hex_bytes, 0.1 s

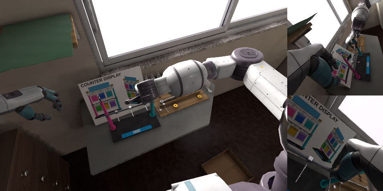R -34 671 521, 9 99 6, -26 -4 96, 0, tips 21 41 154, 24 69 156, 9 55 80. L -375 446 305, 11 98 18, -54 21 -82, 24, tips 21 -35 153, 30 -80 155, 6 -80 155. Base. Camera 865, -4 77 64, 100 5 0

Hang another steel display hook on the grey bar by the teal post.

8008028167EB827804FFF800800800800800800800800800800800800800800800CAE800800800800800800800800800800800800
